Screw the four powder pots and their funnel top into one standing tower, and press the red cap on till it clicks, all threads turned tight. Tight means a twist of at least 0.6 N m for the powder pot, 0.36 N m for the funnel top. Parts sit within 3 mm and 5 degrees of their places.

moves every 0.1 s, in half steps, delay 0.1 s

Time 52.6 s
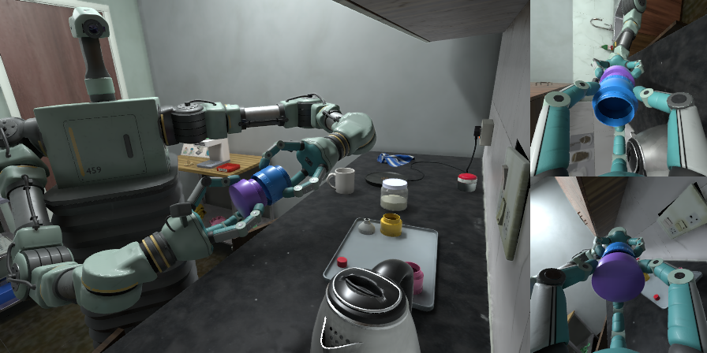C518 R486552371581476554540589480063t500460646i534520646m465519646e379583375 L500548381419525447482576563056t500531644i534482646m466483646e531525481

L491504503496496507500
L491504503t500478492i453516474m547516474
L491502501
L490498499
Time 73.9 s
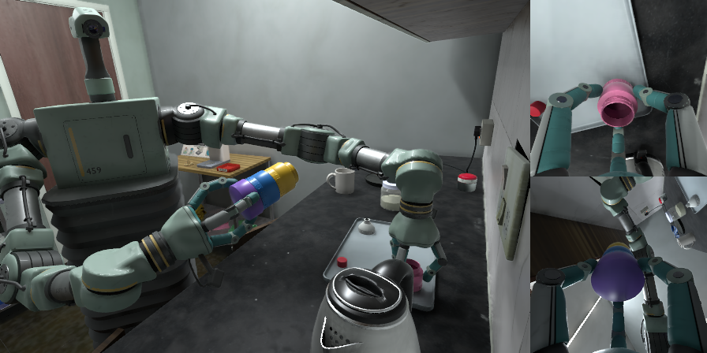C518 R486552372581475553460543581063t500459646i535518647m467519646e376583372 L571605387500600500594500467048t500531647i529484646m472483646e530541446

R497498503441516462500 L428350521495486509500m540524472
R496498501437518461500i463479481m539471475 L416358526489468522500
R498498499437518461500 L416378528483438541500t500468483
R498498499438520459500 L423394526480414561500
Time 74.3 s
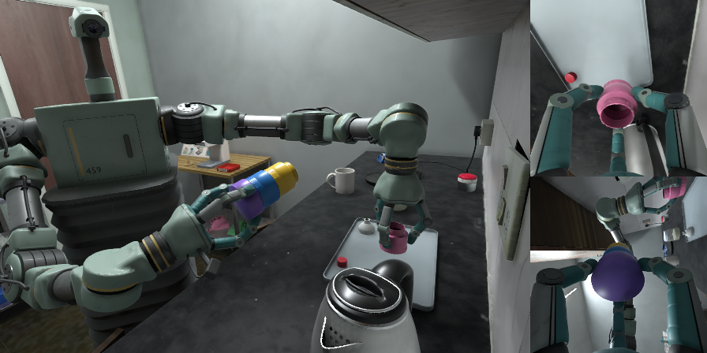C518 R485552372581476553478572566063t500459646i535518647m466519646e377583373 L561583389496600497597503474046t500529645i528484645m473483646e532533454

R499498502438518459500 L427406525485400579500
R499498502438518459500 L429408526493398588500
R497498501439518462500i464478480m539472476 L429410526502406593500
R497498501441518462500 L431414524510414593500
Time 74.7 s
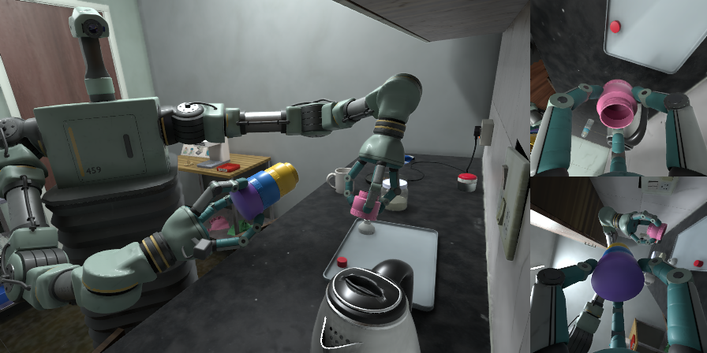C518 R486552371581476553505594535063t500459646i534518647m466518646e377583373 L547566393463590477587542525046t500529645i528484645m473483646e533530466

R495498503445516463500 L433418520516426595500
R497496501446514464500 L434422521522434595500
R497496501453512468500 L431430513527444599500
R497496501462512475500 L421442504534450603500
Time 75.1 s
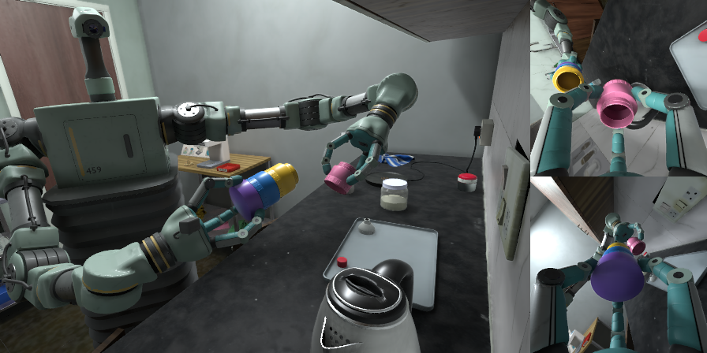C518 R486552371581476553529596499063t500459646i534518646m466518646e378583374 L535551396435563458531573561046t500529645i528484645m473483646e532526477

R497498501474508483500 L415460490534460597500
R496498501486504491500 L423482479525474573500
L441498475514486542500
R497496501499500497500 L466502483505496518500
